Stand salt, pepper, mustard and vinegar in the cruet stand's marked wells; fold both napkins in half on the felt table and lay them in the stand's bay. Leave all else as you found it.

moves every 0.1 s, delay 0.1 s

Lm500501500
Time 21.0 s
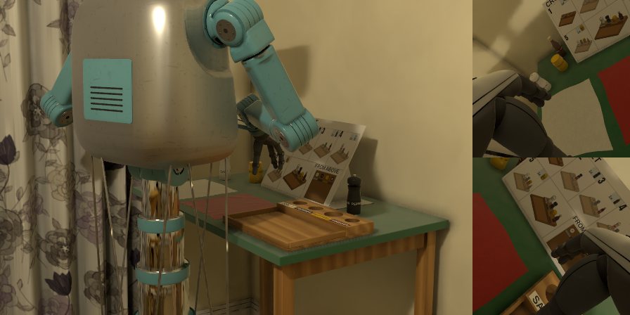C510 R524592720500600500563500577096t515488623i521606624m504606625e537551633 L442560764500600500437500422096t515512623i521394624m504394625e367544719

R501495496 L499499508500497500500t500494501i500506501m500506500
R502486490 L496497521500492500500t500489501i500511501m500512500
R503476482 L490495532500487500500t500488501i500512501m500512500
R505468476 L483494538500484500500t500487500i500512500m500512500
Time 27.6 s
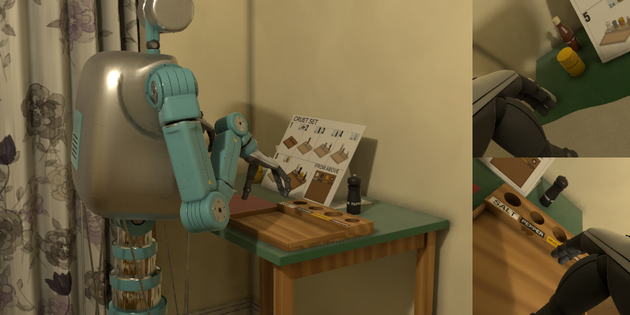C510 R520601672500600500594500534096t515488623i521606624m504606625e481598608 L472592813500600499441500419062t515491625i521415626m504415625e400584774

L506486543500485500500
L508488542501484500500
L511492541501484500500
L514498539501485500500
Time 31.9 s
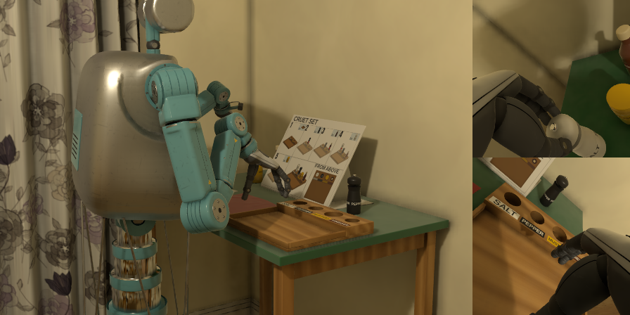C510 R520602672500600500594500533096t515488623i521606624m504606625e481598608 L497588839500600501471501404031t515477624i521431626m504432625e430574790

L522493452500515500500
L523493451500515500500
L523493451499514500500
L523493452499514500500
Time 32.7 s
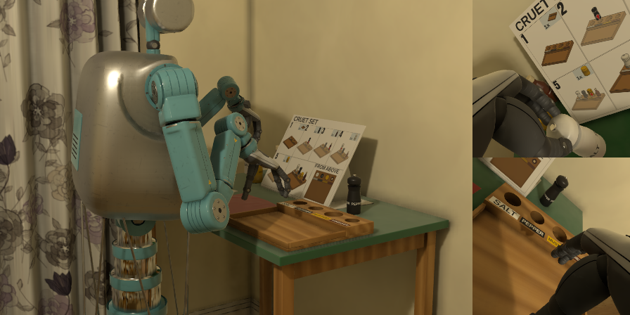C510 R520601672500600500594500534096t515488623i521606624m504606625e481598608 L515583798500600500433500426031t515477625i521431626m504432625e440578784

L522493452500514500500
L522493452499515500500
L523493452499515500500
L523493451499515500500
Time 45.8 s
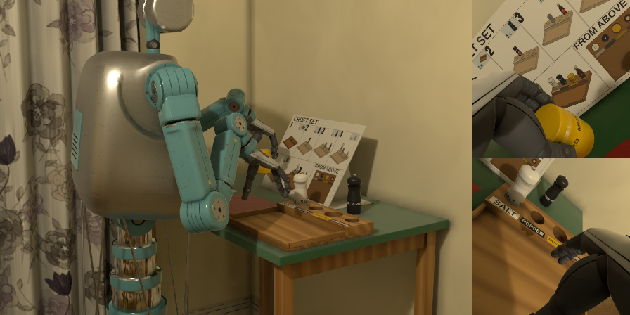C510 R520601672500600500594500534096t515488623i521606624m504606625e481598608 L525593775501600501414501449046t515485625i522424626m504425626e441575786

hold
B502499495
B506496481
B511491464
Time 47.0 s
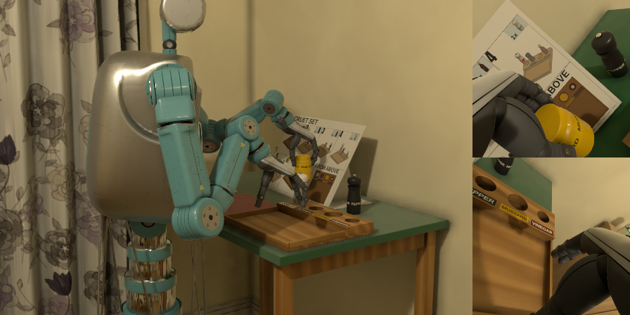C510 R529601648500600500599500513096t515488623i521606624m504606625e477598594 L555593748500600500405500469046t515485625i522424626m504425626e476575777

hold
L508494490500503500500
L515488480500506500500
L523482469500509500500
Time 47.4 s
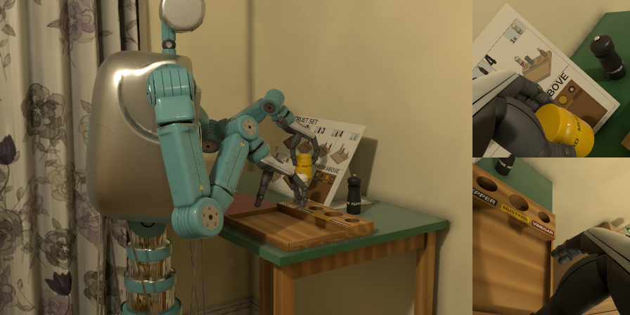C510 R529601648500600500599500513096t515488623i521606624m504606625e477598594 L557591745501600500404501472046t515485625i522424626m504425626e477575776

L527480463500510500500
L527482457500511500500
L524488453500512500500
L519495449500513499500t502474495m501510497
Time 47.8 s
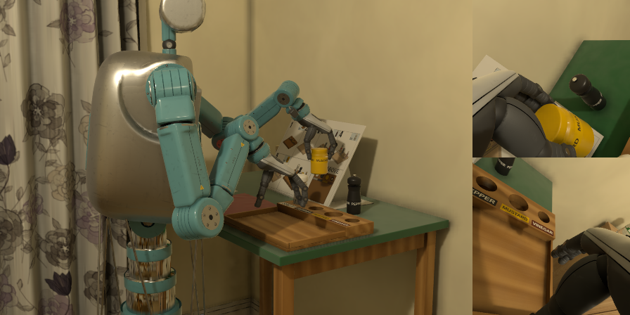C510 R529602648500600500599500513096t515488623i521606624m504606625e477598594 L568584729500600500401500486046t515485625i522424626m504425626e492572766

L513502448500514499500
L506510448500514500500
L501517448499513500500
L498520449499512499500
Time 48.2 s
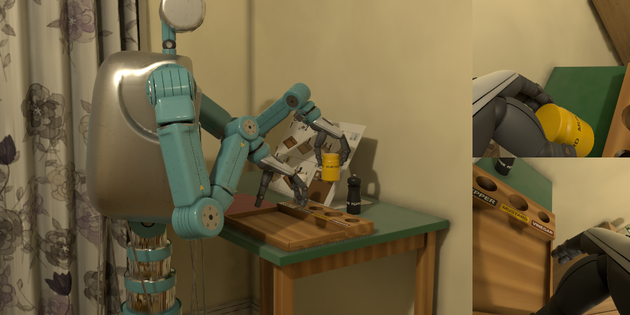C510 R529602648500600500599500513096t515488623i521606624m504606625e477598594 L572586707500600501400500507046t516485625i522424626m504425626e501571754

L497521453500511499500
L498523463500509500500
L498526475499506500500
L499526487e494507496
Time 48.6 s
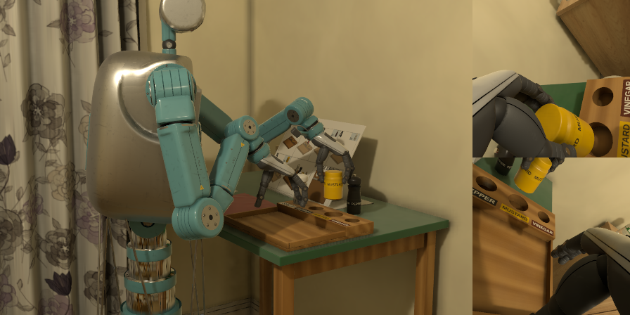C510 R529602648500600500599500513096t515488623i521606624m504606625e477598594 L571596689500600501402500521046t516485625i522424626m504425626e501575744

L499523495
L499514499500500500500
hold
hold
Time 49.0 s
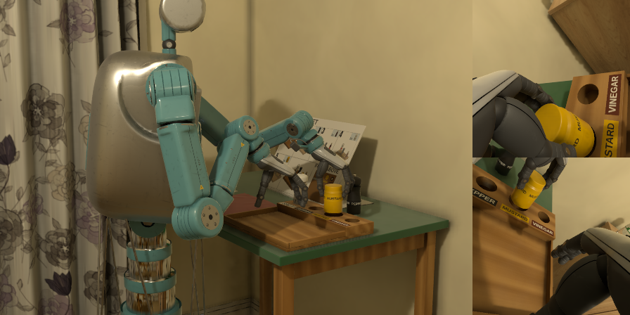C510 R529602648500600500599500513096t515488623i521606624m504606625e477597594 L571604686501600500403501522046t516485625i522424626m504425626e499577743

hold
L500500501
L500503501
L500505500
L500505500501500500500
L500505500
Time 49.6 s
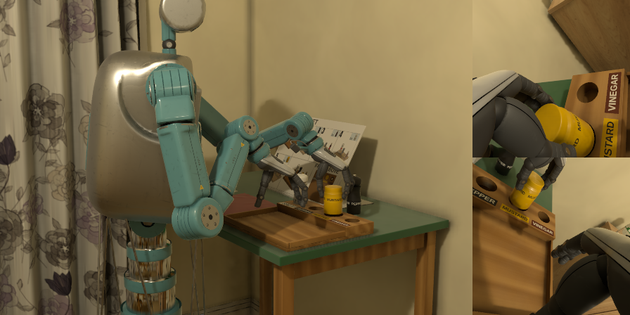C510 R529602648500600500599500513096t515488623i521606624m504606625e477597594 L571606687501600500403501522046t516485625i522424626m504425626e499578743

L500505500501500499500
L500505500
L500505500
L500505500
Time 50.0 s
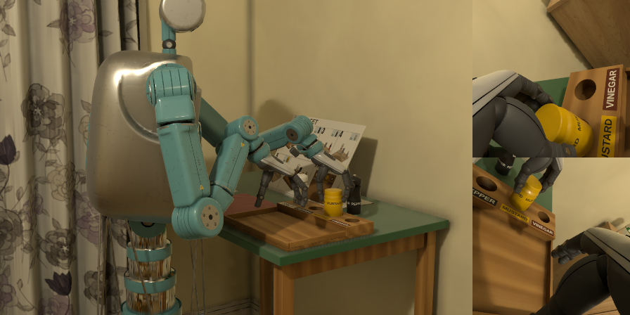C510 R529602648500600500599500513096t515488623i521606624m504606625e477597594 L571608687501600502403501522046t516485625i522424626m504425626e498579743

L500505500
L500505500
L500505500
L500506500
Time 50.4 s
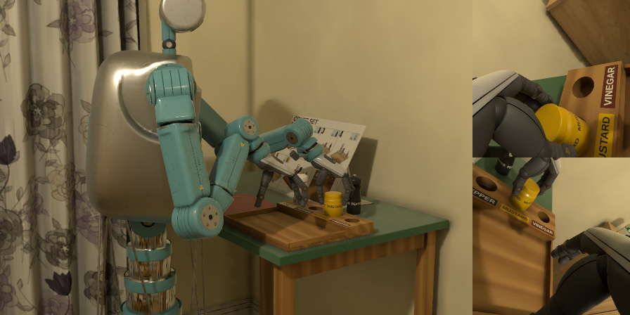C510 R529602648500600500599500513096t515488623i521606624m504606625e477597594 L571610687502600502403501522046t516485625i522424626m504425626e497579743

L500505500
hold
L500500500
hold
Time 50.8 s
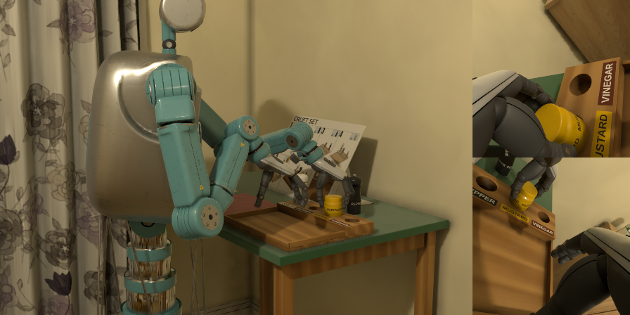C510 R529602648500600500599500513096t515488623i521606624m504606625e477597594 L571613687502600502403501522046t516485625i522424626m504425626e497580743

hold
L499500500t501487499i499508499m500505499
Lt500501500i500501500m500501500
L500500500i500499500m500499500
Lt500501500i500498500m500498500
Lt500501500i500498500m500498500
Lt500502500i500497500m500497500
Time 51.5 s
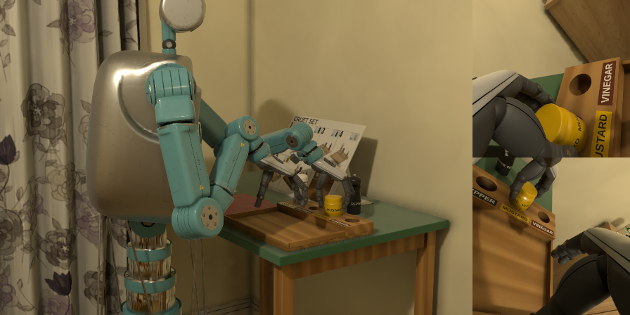C510 R529602648500600500599500513096t515488623i521606624m504606625e477597594 L571613687502600502403501522051t516488625i522422626m504423626e496580743

Lt500506500i500492500m500491500
Lt499508500i499490500m500489500
hold
Lm500496499
hold
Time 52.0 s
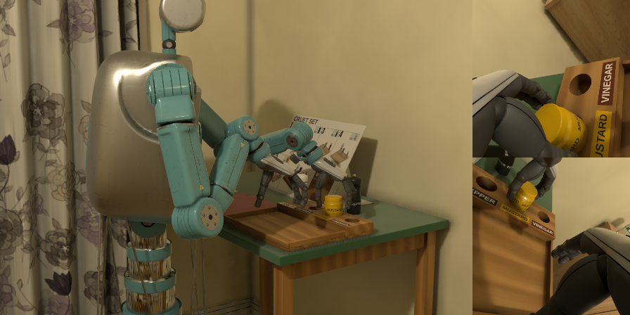C510 R529602648500600500599500513096t515488623i521606624m504606625e477597594 L571613687502600502403501522068t515495625i521412626m504412626e496580743

hold
hold
Lt500499500
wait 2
L500487500t500497500i500503500m500504501
L500472501
L501459506500499500500t500497500i500503500m500503500
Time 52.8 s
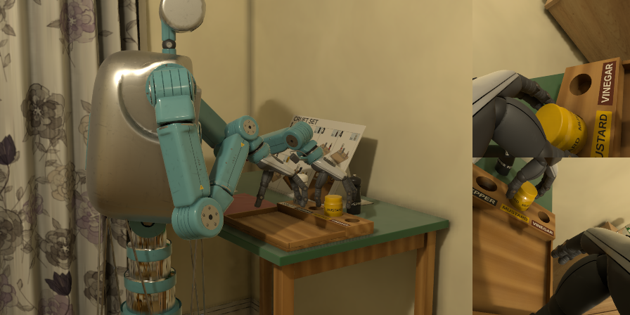C510 R529602648500600500599500513096t515488623i521606624m504606625e477597594 L571611687502600502402501522069t515495625i521412626m504412625e497580743

L503455515500498500500i500501500
L506461529500495501500t500490500i500506500m500503499
L509471542499492501500t500500499i500500499m500501500
L513479549499490501500t500493500i500505500m500503500e502487524
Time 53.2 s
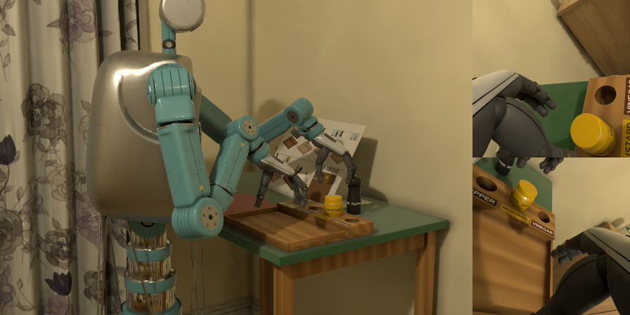C510 R529601648500600500599500513096t515488623i521606624m504606625e477597594 L572594693501600501402501519060t515491625i521415626m504415625e501574746

L517485550500490501500t500504500i500497500m500498500
L523493548500490500500t500503500i500498500m500498500
L526502544500491500500
L524507534500493500500
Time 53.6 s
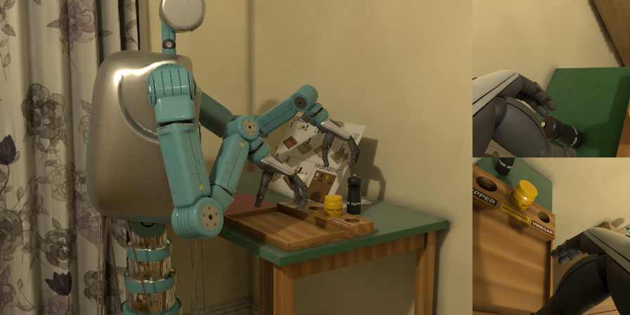C510 R529601648500600500599500513096t515488623i521606624m504606625e477597594 L580587714500600500400500504060t515490625i521416625m504415625e502569755

L519509522500496500500
L510505511500498500500
hold
L500500500
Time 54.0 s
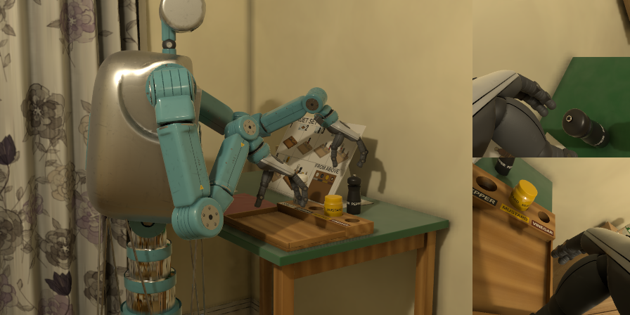C510 R529602648500600500599500513096t515488623i521606624m504606625e477597594 L588590724499600500400499497062t515492624i521415625m504415625e503567756

L500501500
L502502499
L508506495
L515512491
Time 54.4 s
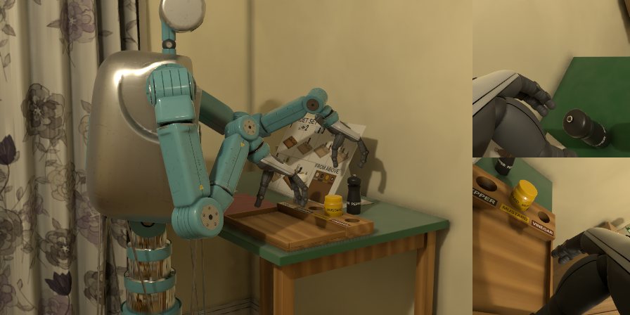C510 R529601648500600500599500513096t515488623i521606624m504606625e477597594 L588590724500600500400500497062t515492624i521415625m504415625e503567756

L513518492
L507522496
L502522498
L500519499
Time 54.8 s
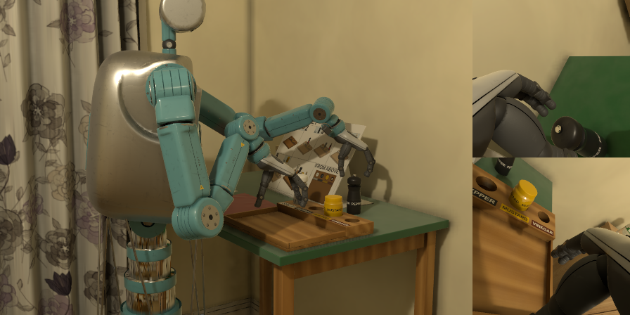C510 R529601648500600500599500513096t515488623i521606624m504606625e477597594 L593598721499600500400499497062t515492624i521415625m504415625e505567751

L500511500
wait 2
L500500500
Lt500497500i500503500m500503500
Lt500491500i500509500m500508500
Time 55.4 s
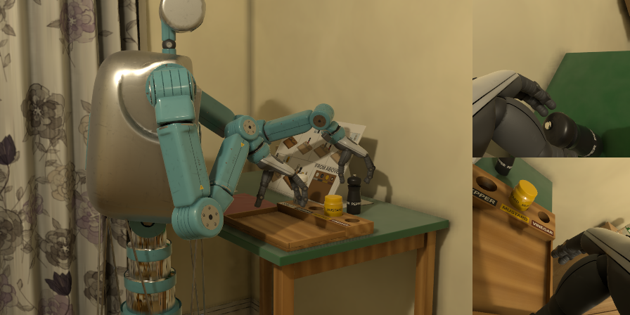C510 R529601648500600500599500513096t515488623i521606624m504606625e477597594 L593602721500600500400500497062t515492624i521415625m504415625e504569751

Lt500488500i500512500m500512500
Lt500489500i500512500m500512500
Lt500491500i500505500m500505500
Lt500502500m500505500
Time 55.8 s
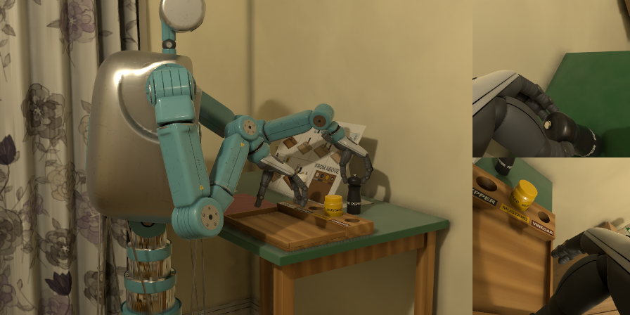C510 R529601648500600500599500513096t515488623i521606624m504606625e477597594 L593602721500600500400500497039t515481625i521427625m504427625e504569751

Lt501487497i500509498m500504498
Lt503472492i499519495m500509497
Lt503465488i499521493m500510496
Lt503468489
Lt503467489i499523493m501513496
Lt503469490m501512497
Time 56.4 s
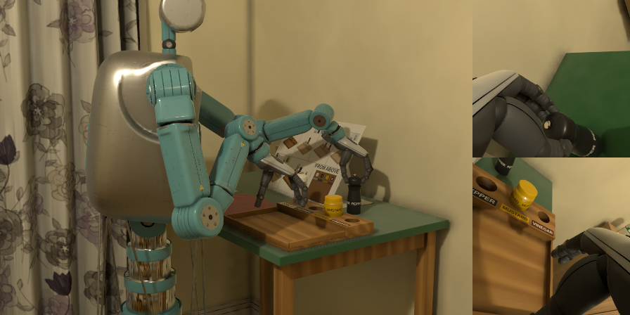C510 R529601648500600500599500513096t515488623i521606624m504606625e477597594 L593602721500600500400500497034t515478624i521429625m503429625e504569751

Lt503471491i499521494
L500498500t502474492i499518495m501510497
L498487499m501509497
L495474497t502475493i499517495
